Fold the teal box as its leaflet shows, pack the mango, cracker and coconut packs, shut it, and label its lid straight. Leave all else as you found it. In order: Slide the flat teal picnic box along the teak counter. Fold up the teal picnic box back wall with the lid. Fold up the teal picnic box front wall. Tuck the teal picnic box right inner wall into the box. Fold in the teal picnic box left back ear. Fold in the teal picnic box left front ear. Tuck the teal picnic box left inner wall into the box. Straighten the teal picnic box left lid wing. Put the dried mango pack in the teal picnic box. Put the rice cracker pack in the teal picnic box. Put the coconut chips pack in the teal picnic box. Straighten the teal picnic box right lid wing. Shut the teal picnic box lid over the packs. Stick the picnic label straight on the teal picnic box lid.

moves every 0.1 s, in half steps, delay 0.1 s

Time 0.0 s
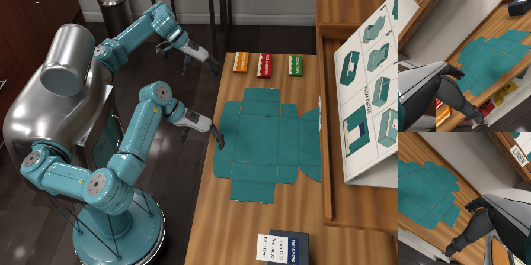C550 R479725429500600500598500478096t515488623i521606624m504606625e425693369 L479730511500600500402500522096t515512623i521394624m504394625e441711582

hold
R500494500 L500494500
R498482501e505506505 L498482500e503498495
R496466501e506506508 L498466501e502490492
R496454501500500498500e501492511 L498454501500500498500e498474491
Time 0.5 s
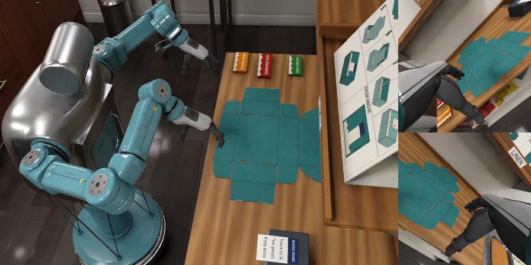C550 R479722429500600500598500478096t515488623i521606624m504606625e425694369 L479727511500600500402500522096t515512623i521394624m504394625e441711581

R498446500e498482514 L498448500e501468490
R502440500e500476516 L500440500e503466486
R502452500e498478514 L500452500e501470488
R500460500e497476512 L500460500e498470491
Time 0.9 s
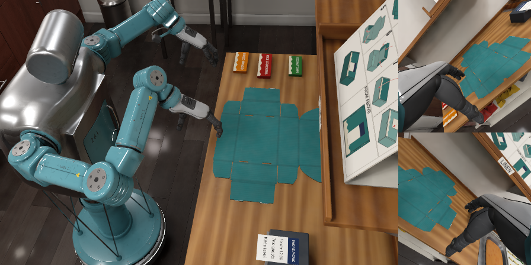C550 R479710429501600500597499478096t515488623i521606624m504606625e425690372 L479715511501600500402501522096t515512623i521394624m504394625e442705579

R500462500e495476511 L500462500e498470493
R500464500e497478512 L500462500e498472493
R502466500e497482512 L502464499e498474493
R502464499e498482514 L502464499e498472491
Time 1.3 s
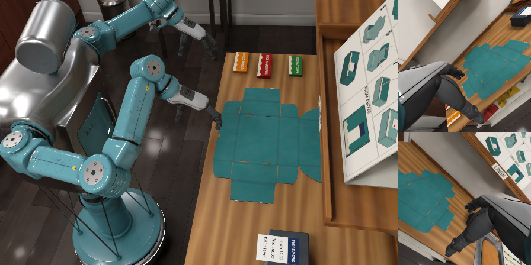C550 R479702429501600500597499478096t515488623i521606624m504606625e424685374 L479707511501600500402501522096t515512623i521394624m504394625e441698577

R502468499e498488514 L502468500500500502500e498476493
R502482500500500502500e500498515 L502482500e498486493
R502496500e503508511 Le500502492
Re502510507
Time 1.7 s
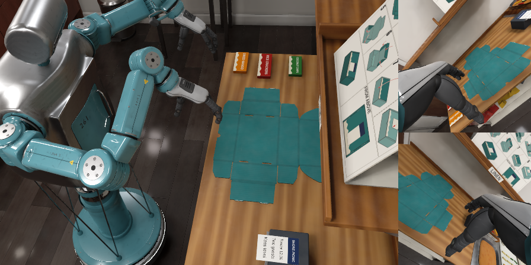C550 R479696429500600500598500478096t515488623i521606624m504606625e424683377 L479701511500600500403500522096t515512623i521394624m504394625e441693576

L500500498
hold
hold
B501502500
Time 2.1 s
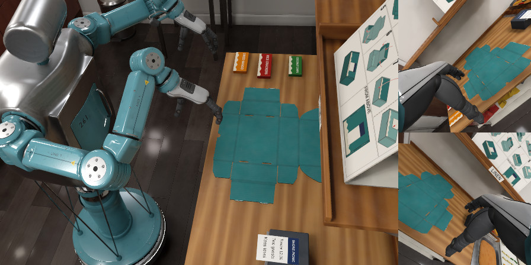C550 R479697429500600500597500478096t515488623i521606624m504606625e424685378 L479702511500600500403500522096t515512623i521394624m504394625e441694575

B506510502
B513523504
B520536505
B525544507
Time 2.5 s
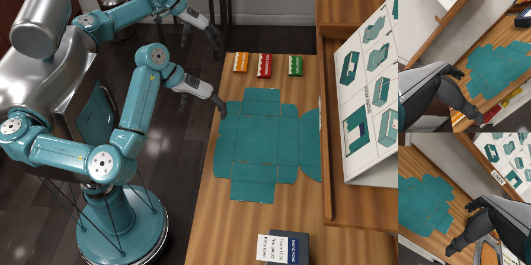C550 R484696435500600500598500479096t515488623i521606624m504606625e429684383 L484701517500600500402500521096t515512623i521394624m504394625e444694579

B527547508
B526546507
B523540506
B517530505
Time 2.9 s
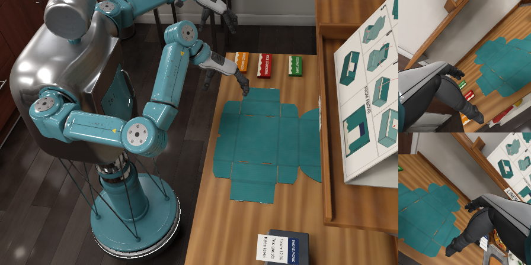C550 R500697454500600500598500480096t515488623i521606624m504606625e446684402 L498701536500600500402500520096t515512623i521394624m504394625e457694599

B510518503
hold
hold
hold
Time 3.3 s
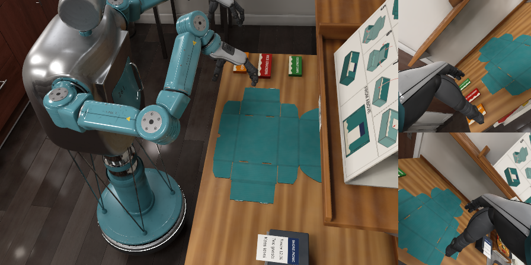C550 R507697463500600500598500481096t515488623i521606624m504606625e454684410 L504702545500600500402500519096t515512623i521394624m504394625e463694608

hold
hold
hold
hold
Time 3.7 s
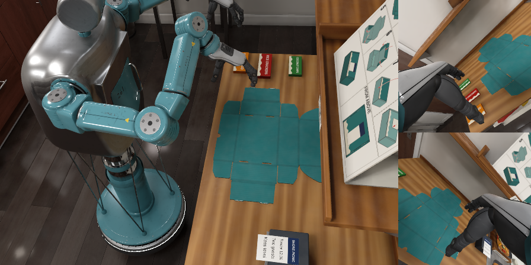C550 R506697462500600500598500481096t515488623i521606624m504606625e454684410 L504701545500600500402500519096t515512623i521394624m504394625e463694607

hold
hold
Rt502501500i500502499
Rt527518502i501506497m500506499
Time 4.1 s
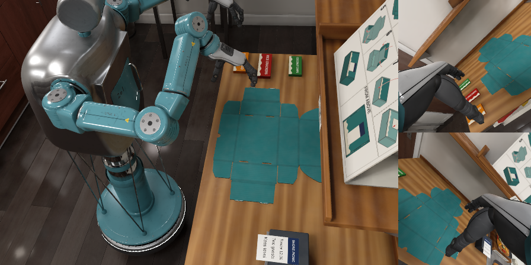C550 R506697462500600500598500481096t515488623i521606624m504606625e454684410 L504701545500600500402500519096t515512623i521394624m504394625e463694607

Rt554548492i503523487m500519496
Rt557576473i505533478m500534487
Rt526589455i505533474m500534484
Rt489573458i503522480m500526482
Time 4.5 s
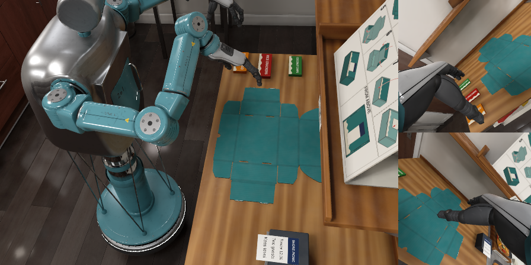C550 R506697462500600500598500481071t577544609i525628612m504633618e454684410 L504701545500600500402500519096t515512623i521394624m504394625e463694607

Ri501510490
Rt482518490i501505494m500507493
hold
R500514492t496503499i500502497e495502486 L507512498e498498501
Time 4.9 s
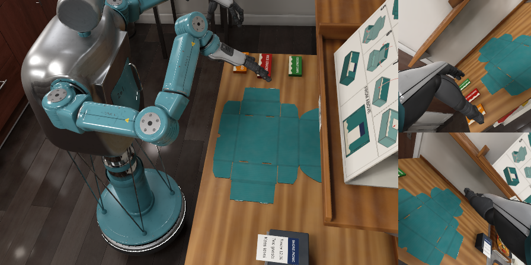C550 R506696462500600500598500481031t558602575i527643598m504653603e454684410 L504701545500600500402500519096t515512623i521394624m504394625e463694607

R503546472500496502500t498501500e480504456 L525538490501500502500e497502503
R506572452t499501500i500502498e469512436 L541562484501500504500e501514496
R506582444501496502500e466530438 L548572481501500504500
R506584446501494502500e466546446 L548572481499500504500
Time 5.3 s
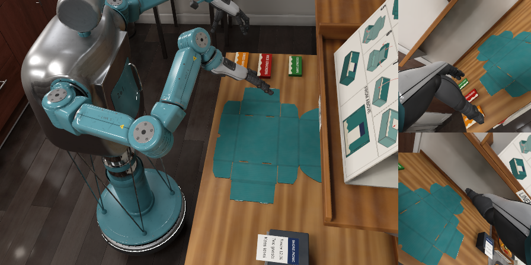C550 R507707455499600500599501483030t556603575i526643598m504654602e450686402 L510711542497600501402497519096t515512623i521394624m504394625e463695607

R505584448501494504500t497501499i500502497 L548570481499500504500
R505582448501494504500t499501499i500501498 L546570481501500502500
R506582446500494502500t496502500i500500499 L546572481501500502500
R506582446500494502500t494502500i500499501 L546572481501500502500
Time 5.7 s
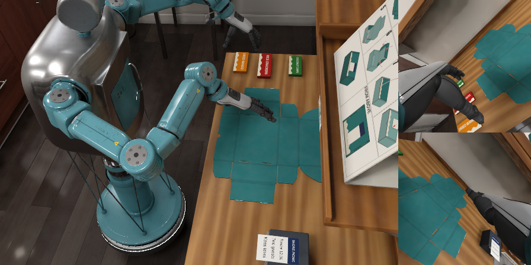C550 R508723445496600500599504488031t556604574i527645595m504654602e443696392 L519724539495600501402495519096t515512623i521394624m504394625e465702603

R506584446501496502500t498501500 L546570483501500504500
R506584446501496502500t502499500 L546570483
R506582446500494502500t504499500 L548572481500500502500
R505582448500494502500 L548572481501500502500
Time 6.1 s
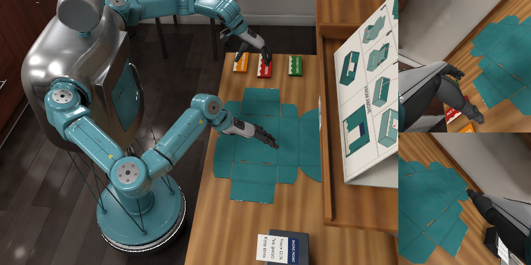C550 R509744432494600500600506492029t553605574i527644596m504654602e435704385 L530742534491600502402491519096t515512623i521394624m504394625e468708596

R506582446500496502500 L546570481501500504500
R506582446501496502500t501499500 L546570481
R505584448501494502500t501500500 L548570483500500502500
R504576452500494502500 L541564484501500502500
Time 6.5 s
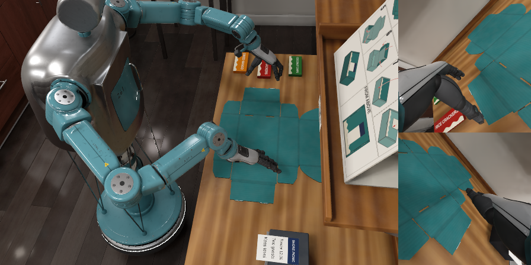C550 R511761420492600501600508496030t555604574i527644596m504654602e429711382 L540757530488599502403488519096t515512623i521394624m504394625e471714587

R503554466 L530546487
R503530482t499500500 L518526492500500500500
R502510492500500500500
R500502498
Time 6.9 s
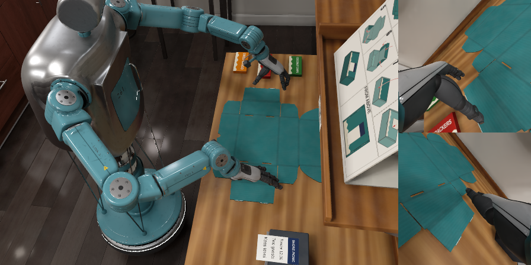C550 R511772414491600500600509498030t556604574i527644596m504654602e426715382 L546766528486599503403486519096t515512623i521394624m504394625e473717579

hold
hold
R498524501 L500524500
R498546500 L498548500
R498550500 L498550500
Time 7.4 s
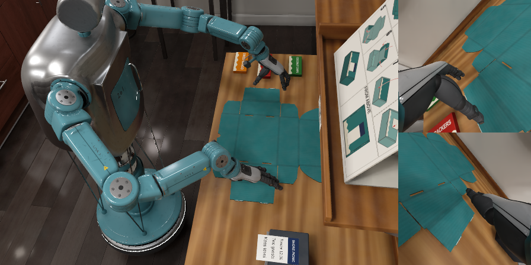C550 R511773414491600500600509498030t555604574i527644596m504654602e426716382 L546768528487599503403486519096t515512623i521394624m504394625e473718579

R494536500 L494536500
R472518505 L474518504
R450506510m501501499 L452506508
R437502511m501499501e462494472 L439506511500502502500
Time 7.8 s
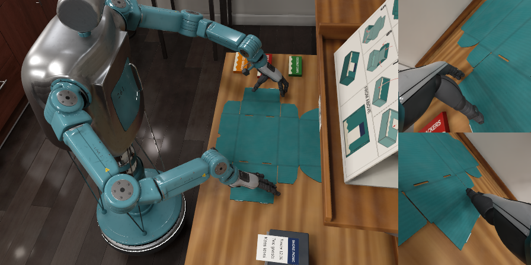C550 R509781414491600500600509498030t555604574i527644596m504654601e424719382 L544775528487599503403487519096t515512623i521394624m504392625e471721580

R437500513 L439504513m500503501
R437500513 L439504513
R439500513501502502500m500499501 L439504513m500504501
R439500511 L439504513e477498540
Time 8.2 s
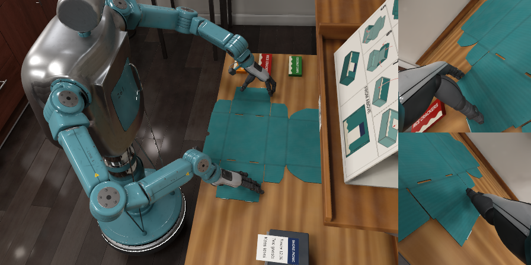C550 R495781417492600500600508498030t555604574i527644596m504654601e415718376 L531775531488599502403488520096t515512623i521394624m504392625e465724590

R441502512m500498501 L441504512501502504500
R443502512500502500500m500498502 L443504512m500504501
R444502510 L443504512i500501500
R442502510m500498503 L441504512m500505501
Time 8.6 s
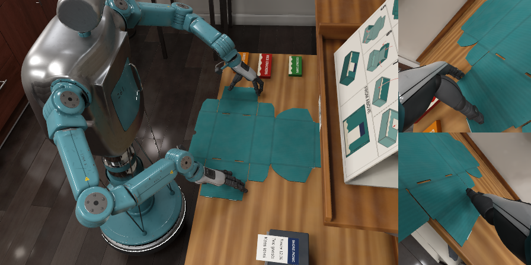C550 R482781420492600500600508497030t555604574i527644596m504654601e407718373 L519775533488599502403488521096t515512623i521394624m504392625e460723598

R446500511 L446504511
R467500508m500498502 L465504508501502502500
hold
Li500499500
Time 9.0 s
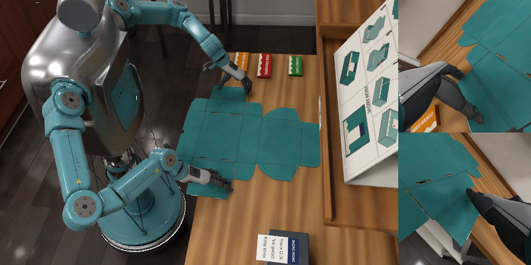C550 R472781421492600500600508496030t555604574i527644596m504653602e401716370 L509775535488599503403488521096t515512623i521395624m504394625e455723603

Lm501503501
Rm500498502 Lm501502501
Re497512505
Rm500498503e487528509
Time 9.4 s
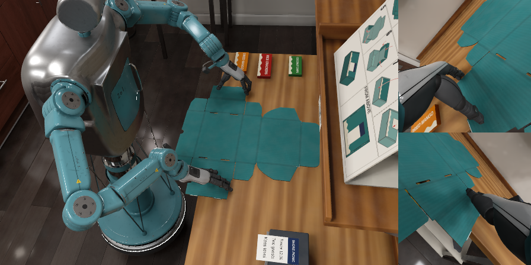C550 R472781422492600500600508496030t555604574i527644596m504653602e401716370 L509775535488599503403488521096t515512623i521394624m504395625e455723603

Rm500499502e482538514
Re479544517 Lm500501500
Rm501499501e478546521
Re479548526
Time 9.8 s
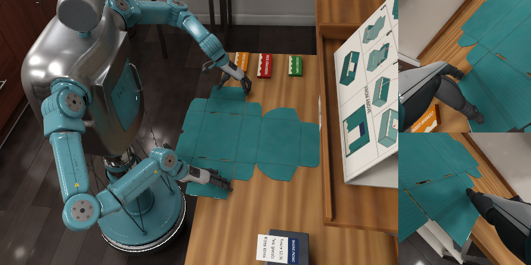C550 R472781422492600501600508496030t555604574i527644596m504653603e397724373 L509775535488599503403488521096t515512623i521394624m504394626e455723603

Re480550530
Re478554536
Re479556540
Re482556547 Lm500501501
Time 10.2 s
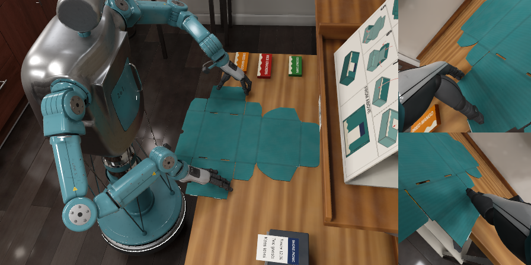C550 R472781422492600501600508496030t555604574i527644596m504653602e392734379 L509775535488599503403488521096t515512623i521394624m504394625e455723603

Re482556553
Rm500499501e489542543
Lm501500500
hold
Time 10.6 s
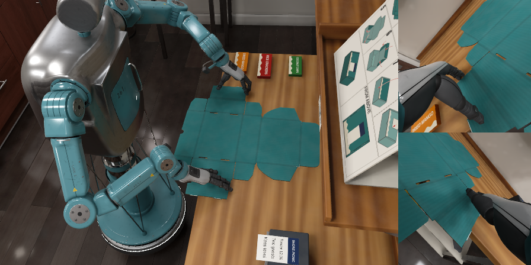C550 R472781422492600501600508496030t555604574i527644596m505653602e388745389 L509775535488599503403488521096t515512623i521394624m504394626e455723603

Rm500499501
hold
R502500499
R518480494500498500500 L502482490
R540456490499496498500 L507456479500502502500
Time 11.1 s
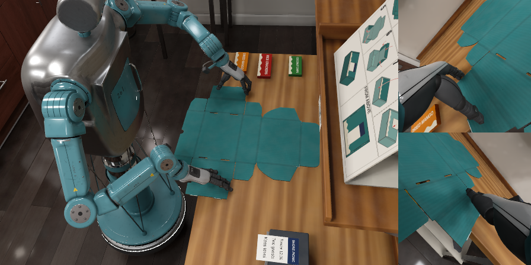C550 R472781422492600500600508496030t555604574i527644596m504653602e388746389 L509775535488599503403488521096t515512623i521394624m504394625e455723603

R556464483501488490500m500501500 L493458455499506498500
R557494480500478484500 L466482433499510496500m499499500
R554514477499474479500 L449498419497512495500e516520461
R554518477498472477500 L445504416497512495500e515522456
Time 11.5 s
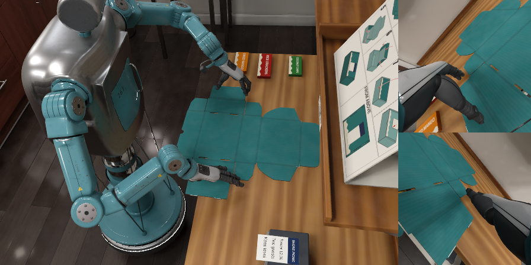C550 R482776418498600500600502506030t555604574i527644596m504654602e394743388 L507769526489599503404489525096t515512623i521394624m505394625e459724598

R554518477500472477500 L447504418498512493500
R553520479500472477500 L447504418498514493500
R555520479500472477500 L447502418497514495500
R555520477500472477500 L447502418497512495500
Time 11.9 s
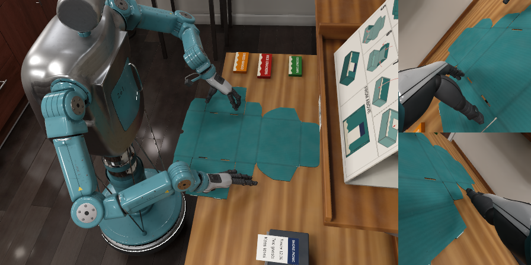C550 R493779414513599500596488524030t555604574i527644596m504654602e396741386 L497769510494600502406493533096t515512623i521394624m504394625e462729588

R554518477500472477500 L447504418498512493500
R552518476498474477500 L449504419498512493500e508520430
R542514480499478481500 L459502436499510496500e506512444
R530510487499486487500 L474500458499506498500e503508464
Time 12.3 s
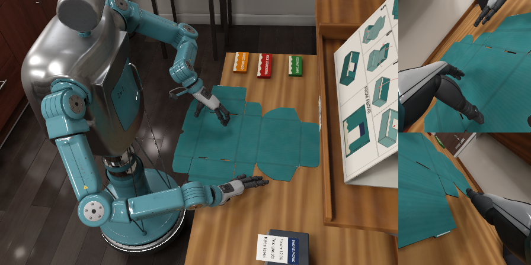C550 R507784409530595505584471545030t555604574i527644596m504654602e402739385 L484770490499600500410499543096t515512623i521394624m504393625e464735573

R516504496500492492500 L487500480
hold
L500500500500502500500
hold
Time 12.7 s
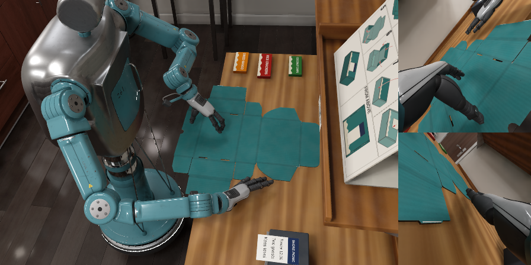C550 R511785407536593507579465551030t555604574i527644596m504654602e406739387 L480770484500600500411500545096t515512623i521394624m504393625e464736568

L500502500
R500504500 L498506501498500491500
R500506500 L496512501494500482500
R500508502 L493516502492500475500
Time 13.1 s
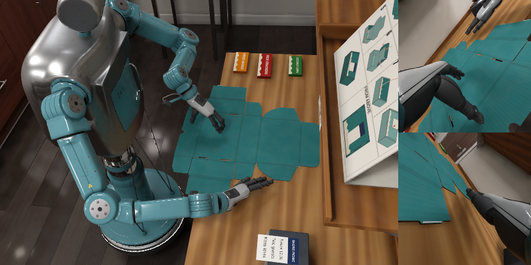C550 R511785407536593507579465551030t555604574i527644596m504654602e406739387 L480771484503600500411502546096t515512623i521394624m504393625e464737568

R500508502500502500500 L493518504492500475500
R502508500 L493518504494502476500
R502508500 L493518502494502476500
R501508502 L496518501494500482500
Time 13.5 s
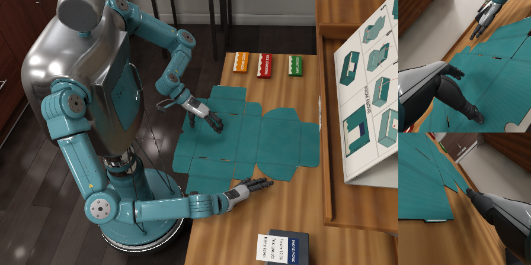C550 R511787407536593507579465550030t555604574i527644596m504654602e406740388 L480774485518598494413519546096t515512623i521394624m504393625e460740572

R503510505 L498522501497500489500
R511512513 L500516502
R519514523
R525512531
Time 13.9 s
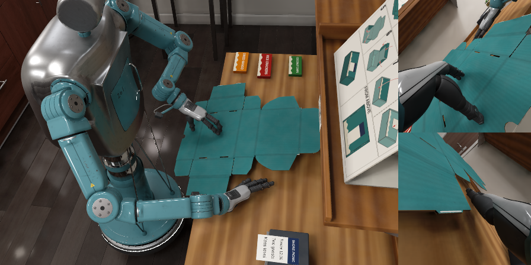C550 R512789409536593507579465550030t555604574i527644596m504654602e407741389 L479778485530595491416530546096t515512623i521394624m504393625e457743573

R528508536
R531504541
R534500544
R535500542
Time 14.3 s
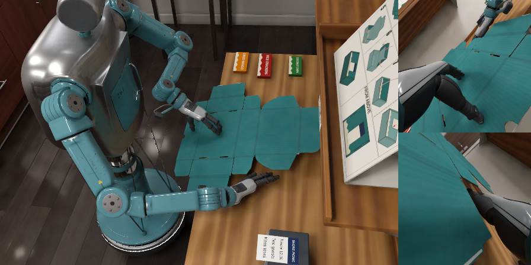C550 R518791416536593507579466550030t555604574i527644596m504654602e413743394 L479778485530595491416530546096t515512623i521394624m504393625e457743573

R531500539
R523498533 L502502499502500507500e509492496
R512498524500498500500t499500500 L504502499504500516500
R508496518500496500500 L505500497506500518500
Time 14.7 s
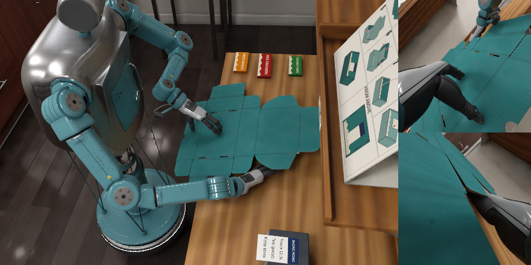C550 R525791425536593507579466550030t555604574i527644596m504654602e419743400 L479778485528596492416528546096t515512623i521394624m504393625e457742573

R504496516 L504500499505500520500
R504496516500496500500t501500500 L504502499505500520500
R504496517 L504504499507500520500m501501500
R504492516498496500500t502500500 L504508499507500522500
